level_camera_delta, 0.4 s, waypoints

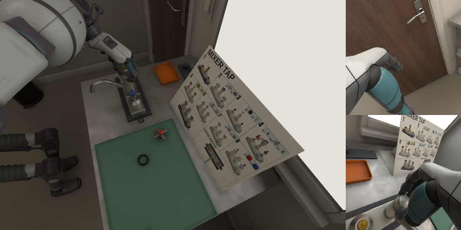R -181 477 483, 0 100 0, 89 0 -46, 30, tips 23 33 153, 33 83 153, 9 84 153. L -436 413 996, 0 100 0, -91 0 -41, 119, tips 22 14 152, 30 -130 154, 6 -130 154. Base. Camera 618, 2 85 52, 100 -2 0

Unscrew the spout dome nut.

R501499499501397500486t501531489i499486496m500484494 L500500500500500500500 B500500500
